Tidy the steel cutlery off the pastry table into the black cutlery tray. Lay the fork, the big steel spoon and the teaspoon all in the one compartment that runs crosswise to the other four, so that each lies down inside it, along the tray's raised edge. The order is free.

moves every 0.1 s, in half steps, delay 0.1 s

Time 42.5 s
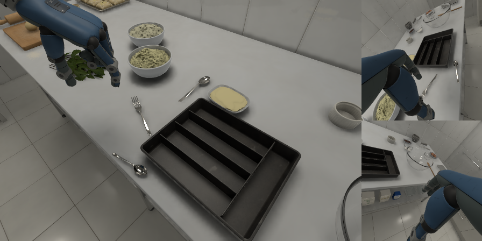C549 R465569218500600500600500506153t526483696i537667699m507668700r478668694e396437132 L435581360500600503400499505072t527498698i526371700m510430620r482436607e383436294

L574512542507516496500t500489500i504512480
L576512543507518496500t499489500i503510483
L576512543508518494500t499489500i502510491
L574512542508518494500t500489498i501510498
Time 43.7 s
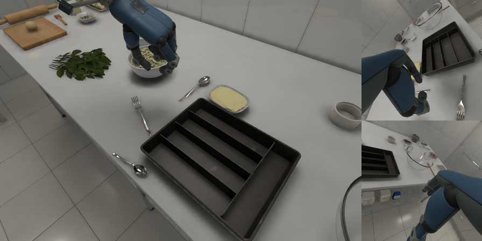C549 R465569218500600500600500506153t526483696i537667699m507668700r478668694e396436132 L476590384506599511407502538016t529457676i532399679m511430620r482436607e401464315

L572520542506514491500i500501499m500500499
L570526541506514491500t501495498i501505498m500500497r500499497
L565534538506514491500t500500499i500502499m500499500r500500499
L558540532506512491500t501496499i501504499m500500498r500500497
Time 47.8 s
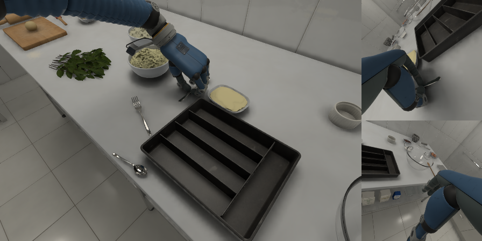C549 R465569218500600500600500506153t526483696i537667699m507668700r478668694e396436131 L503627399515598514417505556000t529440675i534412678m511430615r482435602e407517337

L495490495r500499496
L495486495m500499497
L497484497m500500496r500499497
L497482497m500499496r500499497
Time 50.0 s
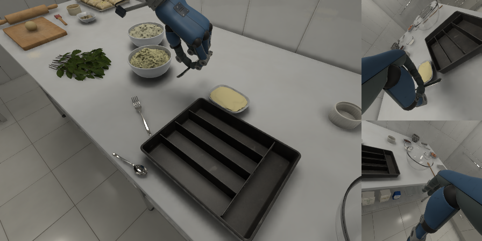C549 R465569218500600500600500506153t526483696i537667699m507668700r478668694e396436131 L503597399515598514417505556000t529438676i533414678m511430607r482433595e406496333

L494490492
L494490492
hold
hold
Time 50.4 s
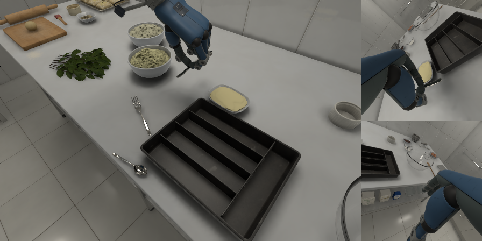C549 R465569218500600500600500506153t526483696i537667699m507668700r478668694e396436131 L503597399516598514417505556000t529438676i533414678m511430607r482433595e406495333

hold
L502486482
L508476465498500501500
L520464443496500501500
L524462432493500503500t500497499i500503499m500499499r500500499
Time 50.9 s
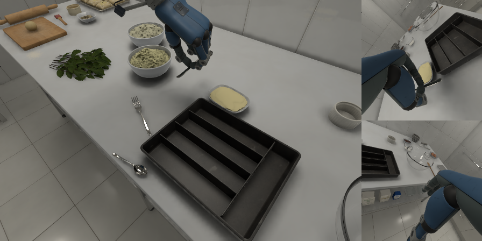C549 R465569219500600500600500506153t526483696i537667699m507668700r478668694e396436131 L503596397515598514417505556000t529438676i533414678m511430607r482433595e406494331

L530464415491500504500m500499498
L538470402488500505500m500500499
L545476387485500505500e525514465
L547486378484500507500m500501502r500500501e527520465
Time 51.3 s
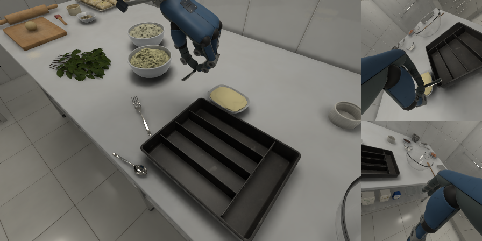C549 R465569218500600500600500506153t526483696i537667699m507668700r478668694e396436131 L509590383514599509417507555000t529438676i533414679m511429606r482433594e409489324

L548492374482498506500r500500502
L549494372480498506500m500500502
L548494374481498504500
L551494372481500504500
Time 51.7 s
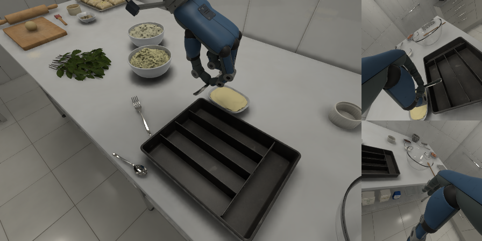C549 R465569218500600500600500506153t526483696i537667699m507668700r478668694e396436132 L517589362509600499416508553000t529438676i533414679m511430608r482433596e413488315

L550496374481498504500
L548496374480498506500
L548498374481498504500
L548496374481498504500
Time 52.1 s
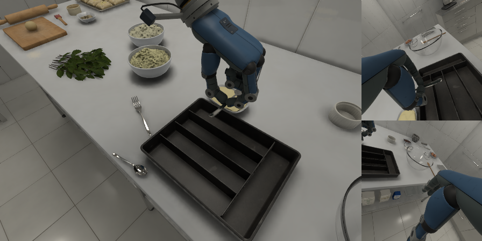C549 R465569218500600500600500506153t526483696i537667699m507668700r478668694e396436132 L526589339506599488415511551000t529438676i533414679m511429608r482433596e417491307

L548496374481498502500
L549496372481498502500
L549500372483498502500
L545508377485496503500
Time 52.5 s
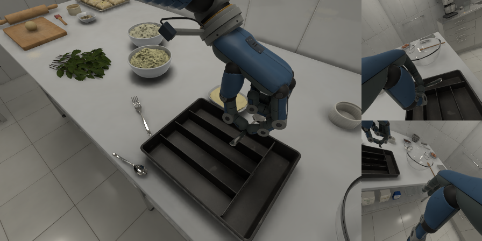C549 R465569218500600500600500506153t526483696i537667699m507668700r478668694e396436132 L536589317503597477414514549000t529438676i533414679m511429608r482433596e421496300

L540532392
L531552413492498498500
L517570444
L507572471
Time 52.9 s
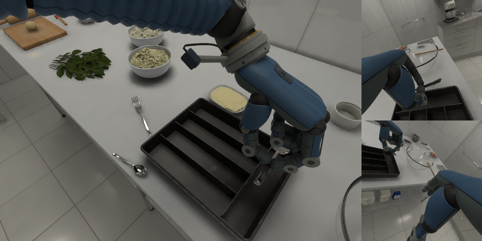C549 R465569218500600500600500506153t526483696i537667699m507668700r478668694e396436132 L543594297501596470413515547000t529438676i533414679m511429608r482433596e424503293

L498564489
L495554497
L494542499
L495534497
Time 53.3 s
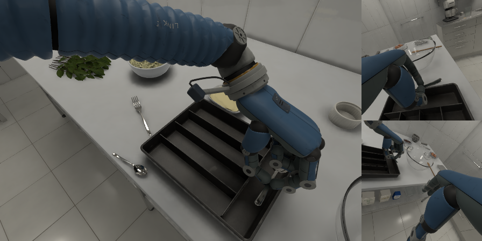C549 R465569219500600500600500506153t526483696i537667699m507668700r478668694e396436132 L545606294501595469413516547000t529438676i533414679m511429608r482433596e426512293

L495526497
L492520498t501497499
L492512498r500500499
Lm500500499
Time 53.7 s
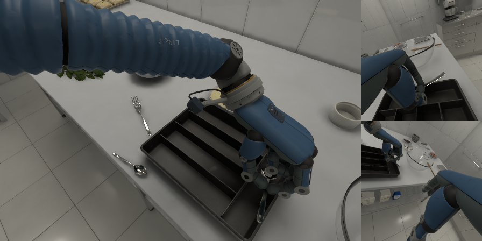C549 R465569218500600500600500506153t526483696i537667699m507668700r478668694e396436132 L545612293501595469413517547000t529437676i534415678m511429608r482433596e426517294

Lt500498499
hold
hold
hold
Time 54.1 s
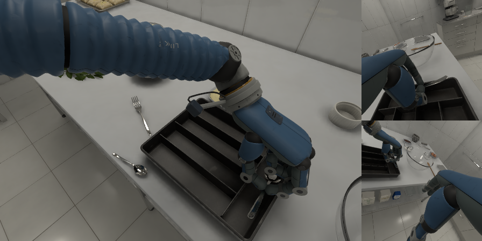C549 R465569218500600500600500506153t526483696i537667699m507668700r478668694e396436132 L545613294502595469413517546000t530437676i534415678m511429607r482433595e426517294

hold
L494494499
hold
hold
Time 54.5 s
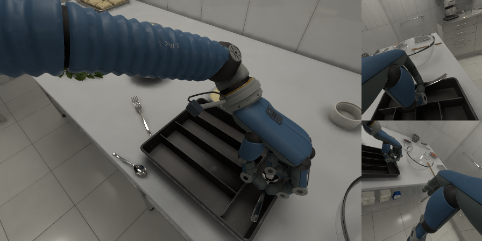C549 R465569218500600500600500506153t526483696i537667699m507668700r478668694e396436132 L545613294502595469413517546000t530437676i534415678m511429607r482433595e426517294

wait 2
Lt500499500i500501500
L493490496t499500500i500501500
L493488496t500502500i500498500
L493486496t500510500i499489500m500501505r500501505
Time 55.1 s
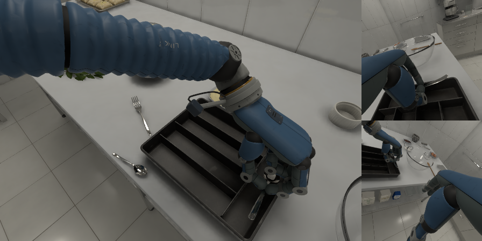C549 R465569218500600500600500506153t526483696i537667699m507668700r478668694e396436132 L545613294502595469413517546000t529437676i533415679m511429607r482433595e426517294

L495484497t500514502i498485500m500503506r500502508
L495480497t500514502m500503507r500501508e496524518
L492460498t500505500m500501505r500501506
L489438504m499498506
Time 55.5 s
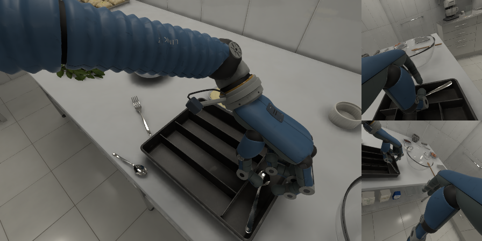C549 R465569218500600500600500506153t526483696i537667699m507668700r478668694e396436132 L545611294502595469413517546008t529450677i532401679m511432613r482435603e426515294

L476420513502494499500
L460418521504488501500r500500501
L440430535506482501500
L424448550508480502500
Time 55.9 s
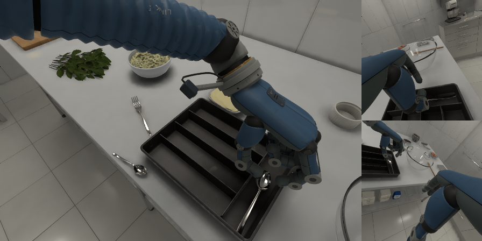C549 R465569218500600500600500506153t526483696i537667699m507668700r478668694e396436132 L542601296504595470412518544010t529451676i532399679m510431619r482435606e424501291

L409468563509476504500
L399484571511472507500e468416486
L391492577510470509500
L387496578512468509500
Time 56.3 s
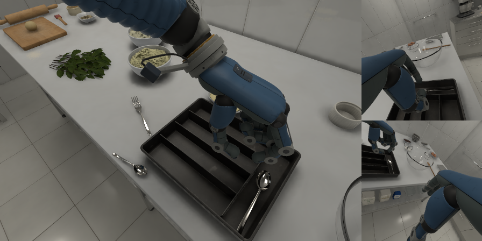C549 R465569218499600500600501506153t526483696i537667699m507668700r478668694e396436132 L529594306509596475406516530010t529451676i532399679m510430619r482435606e418478286

L387496580512466509500
L387496576512466509500
L389496577512464511500
L389498579511464513500
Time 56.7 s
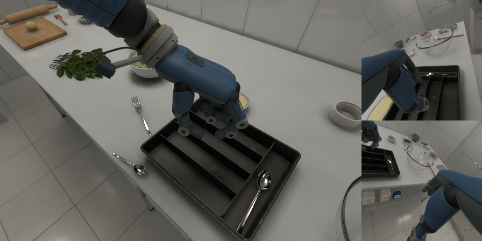C549 R465569218499600500600501506153t526483696i537667699m507668700r478668694e396436132 L510594321511598483401513510010t529451676i532399679m510430619r482435606e410463284

L389498579511464513500
L389498581511464513500
L389500579509464512500
L389502579509466512500
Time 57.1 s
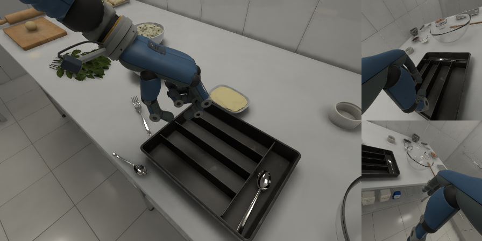C549 R465569218500600500600500506153t526483696i537667699m507668700r478668694e396437132 L491594335509599491401508488010t529451676i532399679m510430619r482435606e405455281

L391512577507466514500e502502492
L399526573507470512500
L408544567505472512500
L426556552506478510500
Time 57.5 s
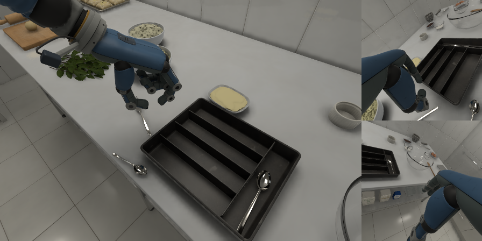C549 R465569218500600500600500506153t526483696i537667699m507668700r478668694e396437132 L472596349505600497405504468010t529451676i532399679m510430619r482435606e403452279

L444560538504482509500
L461556526
L474546516e535550510
L484528508e525538506
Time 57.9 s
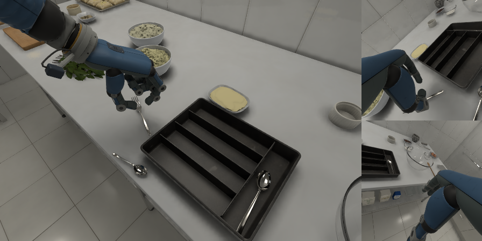C549 R465569218500600500600500506153t526483696i537667699m507668700r478668694e396437132 L461606357501600499410501457010t529451676i532399679m510430619r482435606e407458281

Le516524502
hold
hold
hold
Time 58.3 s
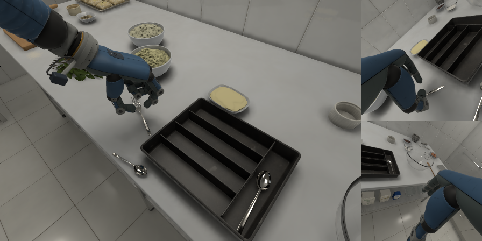C549 R465569218500600500600500506153t526483696i537667699m507668700r478668694e396437132 L459610359500600499410500457010t529451676i532399679m510430619r482435606e410462281

hold
hold
L500498500
hold
hold
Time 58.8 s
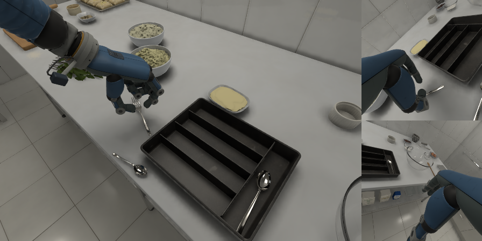C549 R465569218500600500600500506153t526483696i537667699m507668700r478668694e396437132 L459610359500600500410500457010t529451676i532399679m510430619r482435606e410462281

L499498498
hold
hold
L497518497500498500500t500498500i500502500
L497542497t500499499i500502499
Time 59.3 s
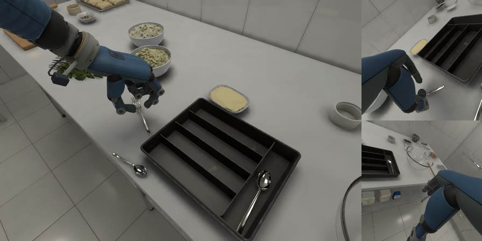C549 R465569218500600500600500506153t526483696i537667699m507668700r478668694e396437132 L460610359500600500410500457010t529451676i532399679m510430619r482435606e410463281

L497566497t501497499i501504499m500500498r500500498
L499572498500498498500t500500499i500501500m500499501r500500501
L499562498t500498499i500503499m500500499r500500499
L497548497t500498500i500501500m500500502r500500501e531560499
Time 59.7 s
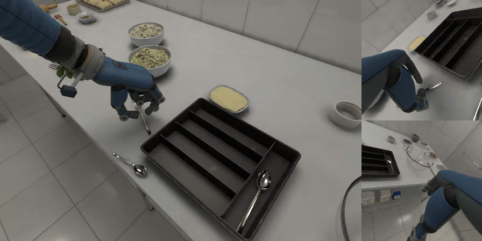C549 R465569218500600500600500506153t526483696i537667699m507668700r478668694e396437132 L460620359500600499410499456006t530448675i532402678m511430618r482435605e414470282

L497528497t500499500i500502499m500500501e521544497
L497516497t500499501i500500501e515532497
Li500502500m500499500e508518502
Lt500501500i500499500m500500501
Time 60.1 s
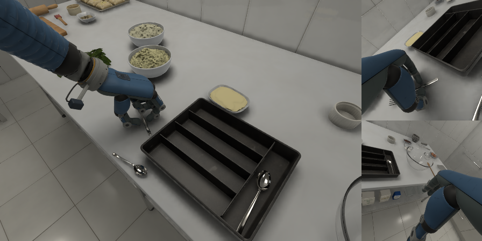C549 R465569218500600500600500506153t526483696i537667699m507668700r478668694e396437132 L460627359500600499410500456005t530447675i532403678m511430619r482435606e418477282

Lt500499500i500501500
Li500499500m500500501
Lt500499500
Lt500496500i501504500
Lt500496500
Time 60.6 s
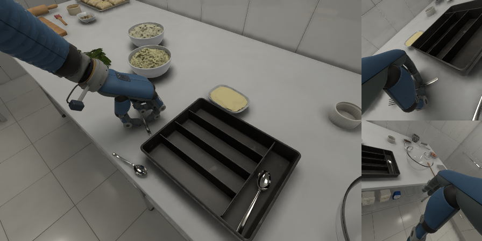C549 R465569218500600500600500506153t526483696i537667699m507668700r478668694e396437132 L460628359500600500410500455004t530446676i532403678m511430620r482435606e418478282

Lt500496500i500505500
Lt500497500i500505500
Lt500497500i500505500
Li501505500
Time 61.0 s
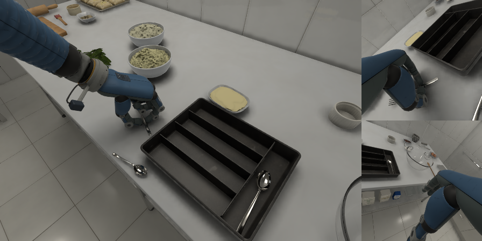C549 R465569218500600500600500506153t526483696i537667699m507668700r478668694e396437132 L460628359500600500410500455000t530442676i533409679m511430620r482435606e418478282

Lt500497500i501505500
Lt499496500i500505500
Lt500501500i500501500
L497498497t500498499i500502498m500500497r500500498
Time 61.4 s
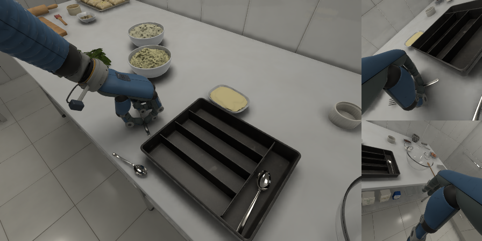C549 R465569218500600500600500506153t526483696i537667699m507668700r478668694e396437132 L460627359500600500410500455000t529440676i533413680m511430620r482435606e418478282

Lt501498498i501503497m500500495r500500496
L497496497t501496498i501504498m500501495r500500495
L497492497m500500495r500500495
L497490497t500497499m500500495r500499496
L499488498t500496499m500500496r500499496
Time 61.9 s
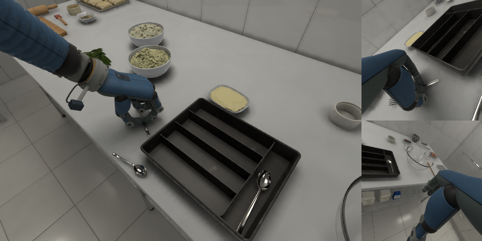C549 R465569218500600500600500506153t526483696i537667699m507668700r478668694e396437132 L459627359500600500410500455000t530439675i534414678m511431614r482435601e418478282

L499486498i500503499m500500496r500499496
L499480498t500495498m500500496r500499496
L499470498
L499458498t501498499i500502499m500499498r500499499
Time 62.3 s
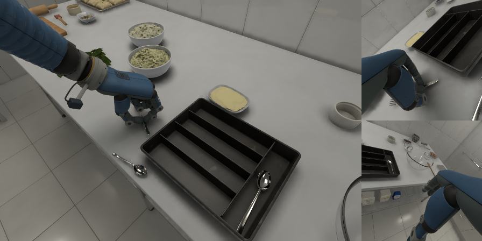C549 R465569218500600500600500506153t526483696i537667699m507668700r478668694e396437132 L459626359500600500410500455000t529439676i534414679m511430609r482434596e417476282

L499440498
L497424497m500499501r500500501
L499408498
L497402497e455428498
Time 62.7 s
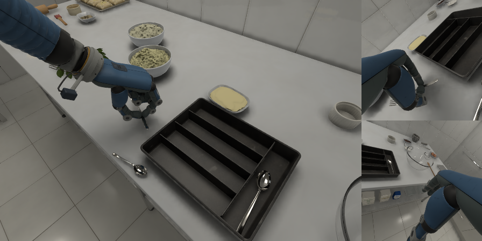C549 R465569218500600500600500506153t526483696i537667699m507668700r478668694e396437132 L459617359501600500411501455000t529438676i533414679m511429607r482433595e414468281

L499410498e459438499
L497424497500500502500e465450502
L499446498e471464508
L498462500
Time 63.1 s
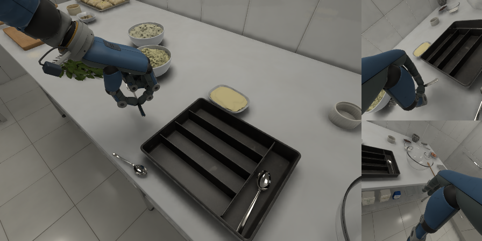C549 R465569218500600500600500506153t526483696i537667699m507668700r478668694e396437132 L459602359501600500411501455000t529438676i533414679m511429608r482433596e406456279

L499478498
hold
hold
hold
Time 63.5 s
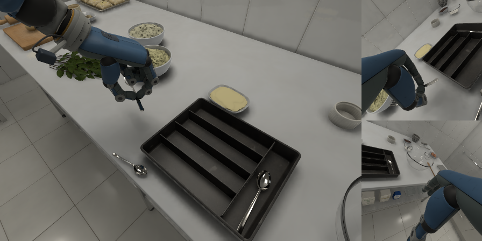C549 R465569219500600500600500506153t526483696i537667699m507668700r478668694e396437132 L459598359500600500411500455000t529438676i533414679m511429608r482433596e402452280

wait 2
L509486488500504498500
L522476476499510498500
L540466462497516495500
L548464452497520495500
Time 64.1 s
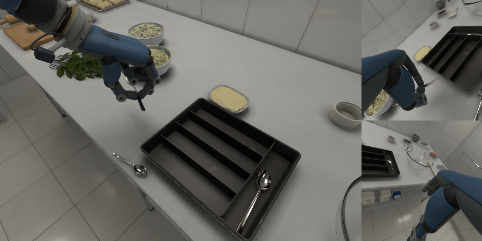C549 R465569218500600500600500506153t526483696i537667699m507668700r478668694e396437132 L462596357501600499409501458000t529438676i533414679m511429608r482433596e402451279

L561466440496526493500
L574468431494532492500
L584478423490538491500
L588486422490540491500e520526529
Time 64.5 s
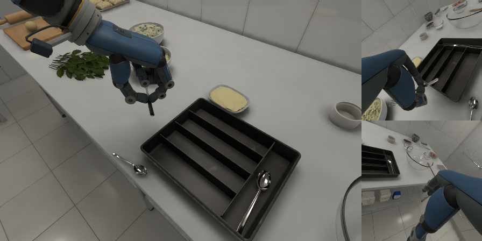C549 R465569218500600500600500506153t526483696i537667699m507668700r478668694e396437132 L474590346504600496404503474000t529438676i533414679m511429608r482433596e399448280

L588492422488540491500e527536533
L588494422488540491500e533544533
L586494422486542490500e534550539
L586496424486542490500
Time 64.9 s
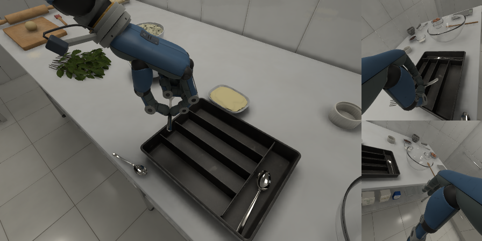C549 R465569218500600500600500506153t526483696i537667699m507668700r478668694e396436132 L489590333505599488400505498000t529438676i533414679m511429608r482433596e402452283

L583496425486540490500
L585498426486540490500
L588496424485540492500
L590496423485540492500
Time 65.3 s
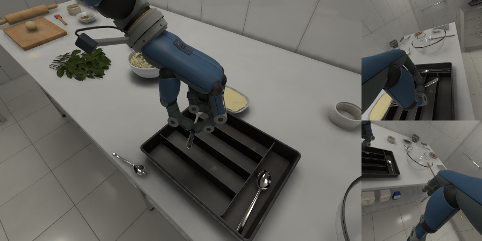C549 R465569218500600500600500506153t526483696i537667699m507668700r478668694e396436132 L505589319504598479403509523000t529438676i533414679m511429608r482433596e407460288

L593496419485538494500
L593498419487536495500
L588502424487532495500
L578506430489526495500
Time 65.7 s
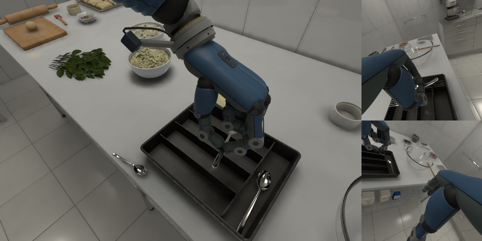C549 R465569218500600500600500506153t526483696i537667699m507668700r478668694e396436132 L521589305498596471411512545000t530438676i533414679m511429608r482433596e416476292

L568510438489522495500
L561528442491516494500
L553552449493510494500
L536572459
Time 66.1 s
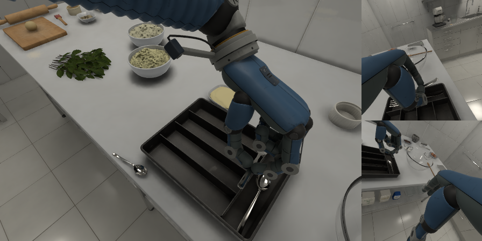C549 R465569218500600500600500506153t526483696i537667699m507668700r478668694e396436132 L533592295493594467419514557000t530438676i533414679m511429608r482433596e422497296

L521576474
L505566489
L497554495
L492544498
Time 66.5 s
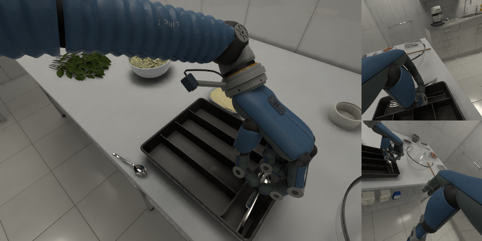C549 R465569218500600500600500506153t526483696i537667699m507668700r478668694e396436132 L538605291493594466420515558000t530438676i533414679m511429608r482433596e425514298

L493536496
L493530496
L495522497
L495512497
